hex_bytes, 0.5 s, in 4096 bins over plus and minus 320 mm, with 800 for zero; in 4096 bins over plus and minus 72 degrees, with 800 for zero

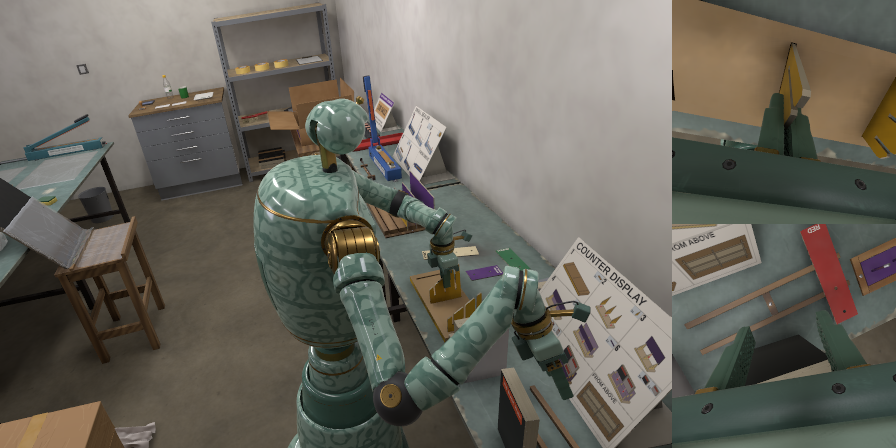R 329 730 622, 34 92 -21, -4 -21 -98, 60. L 225 873 1144, 6 100 1, 18 0 -98, 3. Base. Camera 933, -6 48 87, 99 13 0

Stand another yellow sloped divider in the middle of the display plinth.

80080080080080080074681A7FE8377FB7B3800FFB800800800
